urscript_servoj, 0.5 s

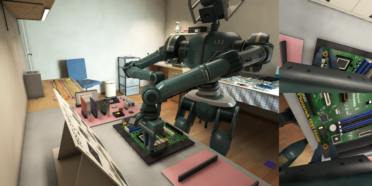R joints 53 46 -77 125 -119 93 8, 327 -151 57, 0 0 -100, 93 -37 0, 23. L joints 87 -8 -121 38 -67 69 28, 575 -5 57, -1 0 -100, -25 -97 0, 19. Torso joints 418. Base. Camera 1000 318 443, -71 -63 -31, -66 75 1
servoj([0.9276, 0.7987, -1.3395, 2.1880, -2.0683, 1.6207, 0.1355]) # right
rq_move(203) # right
servoj([1.5115, -0.1331, -2.1111, 0.6626, -1.1683, 1.2099, 0.4840]) # left
rq_move(210) # left
set_torso([0.418])
set_base([0.000, 0.000, 0.0000])

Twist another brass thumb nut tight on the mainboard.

servoj([1.0578, 0.8154, -1.4846, 2.1880, -2.0175, 1.5369, -1.0220]) # right
servoj([1.5011, -0.1298, -2.0778, 0.6617, -1.2083, 1.2225, 0.1937]) # left
rq_move(202) # left
set_base([0.000, 0.000, -0.0001])
